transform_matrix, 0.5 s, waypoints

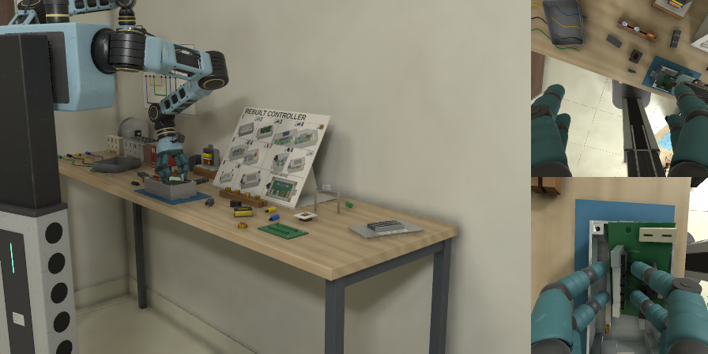R 373 -124 55, -15 -32 -94, -95 29 5, 23, tips 19 -20 131, 19 20 131, -19 20 131, -19 -19 131. L 473 141 416, 0 0 -100, 0 -100 0, 112, tips 19 66 131, 19 -66 131, -19 -66 131, -19 66 131. Base. Camera -1101 -1337 461, 84 50 -21, 51 -86 -1
right matrix: -0.259 -0.955 -0.147 0.373 -0.901 0.293 -0.321 -0.124 0.349 0.050 -0.936 0.055; gripper: 0.023; thumb: 0.019 -0.020 0.131; index: 0.019 0.020 0.131; middle: -0.019 0.020 0.131; ring: -0.019 -0.019 0.131
left matrix: 1.000 0.002 -0.001 0.473 0.002 -1.000 0.000 0.141 -0.001 0.000 -1.000 0.416; gripper: 0.112; thumb: 0.019 0.066 0.131; index: 0.019 -0.066 0.131; middle: -0.019 -0.066 0.131; ring: -0.019 0.066 0.131
base: 0.000 0.000 0.000

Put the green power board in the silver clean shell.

right matrix: -0.259 -0.955 -0.148 0.373 -0.901 0.294 -0.320 -0.124 0.349 0.050 -0.936 0.055; gripper: 0.010; thumb: 0.019 -0.011 0.132; index: 0.019 0.013 0.131; middle: -0.019 0.013 0.131; ring: -0.019 -0.012 0.131
left matrix: 1.000 0.002 -0.001 0.474 0.002 -1.000 0.001 0.141 -0.001 -0.001 -1.000 0.416
